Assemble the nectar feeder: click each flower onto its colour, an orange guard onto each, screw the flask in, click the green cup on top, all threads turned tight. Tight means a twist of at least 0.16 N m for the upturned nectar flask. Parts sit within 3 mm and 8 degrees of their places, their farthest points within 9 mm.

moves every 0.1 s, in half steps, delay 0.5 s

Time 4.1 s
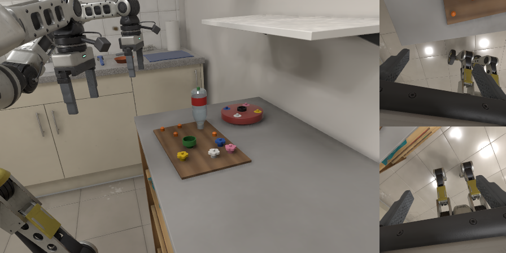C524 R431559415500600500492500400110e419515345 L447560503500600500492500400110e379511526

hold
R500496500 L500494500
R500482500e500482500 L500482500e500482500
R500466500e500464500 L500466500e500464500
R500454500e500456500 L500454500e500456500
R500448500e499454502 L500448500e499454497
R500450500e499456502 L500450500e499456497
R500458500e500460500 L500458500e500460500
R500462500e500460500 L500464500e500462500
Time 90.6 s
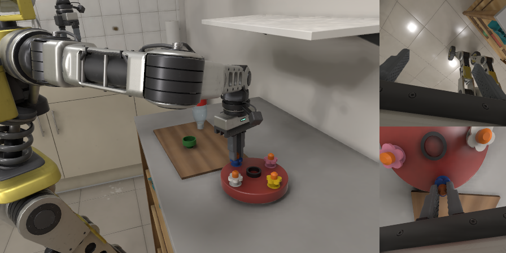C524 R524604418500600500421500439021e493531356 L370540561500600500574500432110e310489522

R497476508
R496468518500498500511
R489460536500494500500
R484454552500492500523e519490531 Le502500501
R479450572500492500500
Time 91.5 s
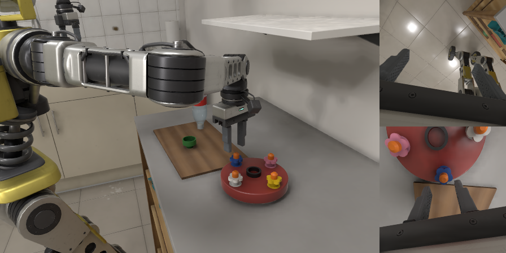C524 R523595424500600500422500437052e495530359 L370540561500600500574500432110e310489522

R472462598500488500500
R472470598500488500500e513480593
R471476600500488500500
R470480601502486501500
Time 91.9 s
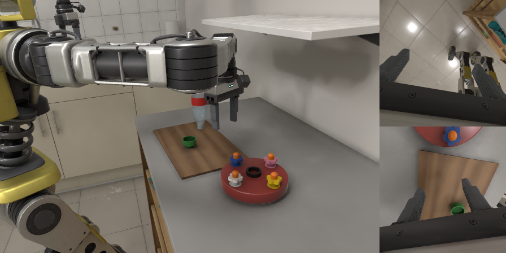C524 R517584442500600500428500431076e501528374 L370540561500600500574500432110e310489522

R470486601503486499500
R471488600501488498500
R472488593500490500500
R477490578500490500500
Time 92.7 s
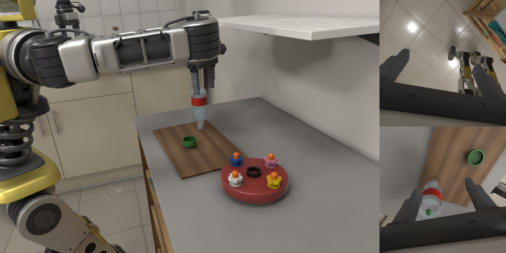C524 R504573486500600500442500419076e502523417 L370540561500600500574500432110e310489522

hold
hold
hold
R503504499
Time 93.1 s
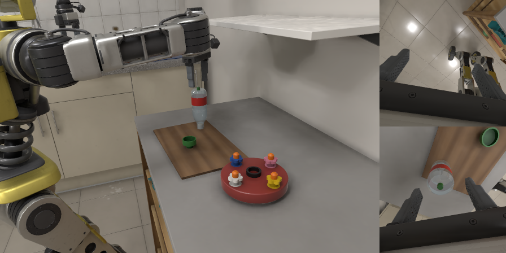C524 R501572497500600500446500416076e498523425 L370540561500600500574500432110e310489522

R503510499
R502520501
R500530500
R500540500
R501546498
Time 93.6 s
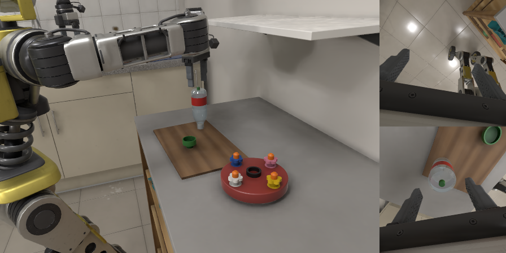C524 R501572498500600500446500416076e498523426 L370540561500600500574500432110e310489522

R500548500
R500546500
R500536500
R500526500
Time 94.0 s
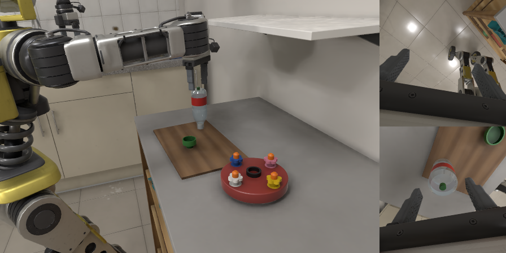C524 R501577498500600500446500416076e498526426 L370540561500600500574500432110e310489522

R500516500
R500510500
hold
R500502500
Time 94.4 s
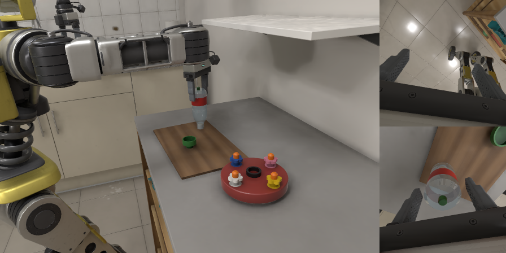C524 R501587498500600500446500416076e498530426 L370540561500600500574500432110e310489522

R500500500500500500460
R500500500500500500460
R500500500500500500460
R500500500500500500490
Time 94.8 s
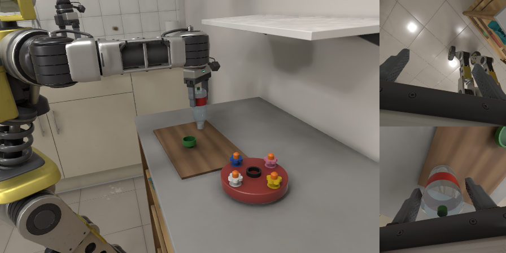C524 R501591498500600500446500416076e498532426 L370540561500600500574500432110e310489522

R500498500500500500490
R500494500500500500490
R500486500500500500490
R501476498
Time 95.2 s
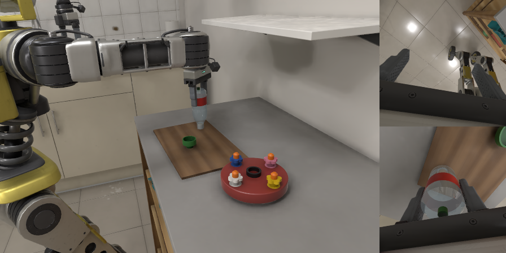C524 R501591498500600500446500416054e498532426 L370540561500600500574500432110e310489522

R503468495
R507462481500496500500
R512460465500490500500
R519464443500484500500
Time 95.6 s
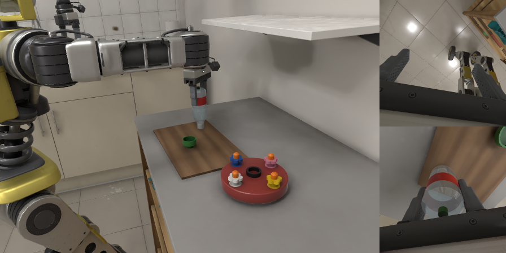C524 R501590498500600500446500416053e498531426 L370540561500600500574500432110e310489522

R524470428500480500500
R531476413500478500500
R534480404499474502500
R535480399499472502500
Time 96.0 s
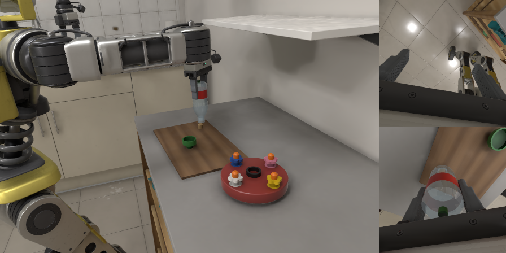C524 R503581494500600500449500414053e500527421 L370540561500600500574500432110e310489522

R533482398498474499500e501490404
R535484399498474499500
R535486399499472502500
R535490399499472502500
